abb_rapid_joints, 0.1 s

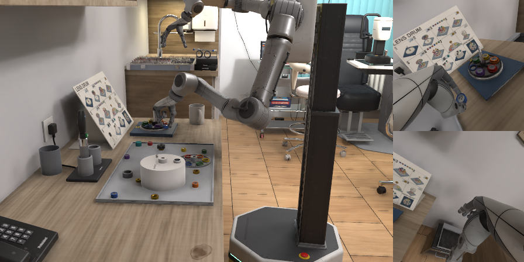R joints 71 77 -61 106 -113 69 -126, 634 -296 379, 0 0 -100, 100 -8 0, 104, tips 9 -10 133, 25 112 135, 7 113 135, -11 113 131. L joints 10 27 -33 114 13 -70 41, 560 175 82, -2 -15 -99, -99 10 0, 11, tips 15 -31 134, 16 -69 135, 7 -49 67, -11 -47 60. Torso joints 808. Base. Camera 118 1794 574, 18 -94 -30, -98 -19 1
T_ROB_R: MoveAbsJ [70.6,76.5,-60.5,105.5,-113.3,69.2,-125.6], vmax, fine, tool0;
T_ROB_R: g_MoveTo 103.7;
T_ROB_R: Set_thumb [8.8,-10.0,133.1];
T_ROB_R: Set_index [24.9,112.2,134.9];
T_ROB_R: Set_middle [6.5,112.7,135.3];
T_ROB_R: Set_ring [-11.4,113.1,131.3];
T_ROB_L: MoveAbsJ [10.0,27.4,-32.8,113.6,12.9,-70.3,41.0], vmax, fine, tool0;
T_ROB_L: g_MoveTo 11.1;
T_ROB_L: Set_thumb [15.4,-31.5,134.1];
T_ROB_L: Set_index [16.3,-68.8,135.3];
T_ROB_L: Set_middle [7.0,-48.7,67.5];
T_ROB_L: Set_ring [-10.8,-46.8,60.4];
Set_torso [808.5];
Set_base [0.0,0.0,0.0];

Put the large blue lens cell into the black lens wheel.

T_ROB_R: MoveAbsJ [70.6,76.6,-60.5,105.5,-113.3,69.1,-125.6], vmax, fine, tool0;
T_ROB_L: MoveAbsJ [18.2,26.0,-35.5,106.2,20.2,-67.3,35.0], vmax, fine, tool0;
T_ROB_L: g_MoveTo 0.0;
T_ROB_L: Set_thumb [16.4,-47.5,130.0];
T_ROB_L: Set_index [18.7,-52.9,130.4];
T_ROB_L: Set_middle [6.9,-48.4,68.1];
T_ROB_L: Set_ring [-10.8,-46.1,60.7];
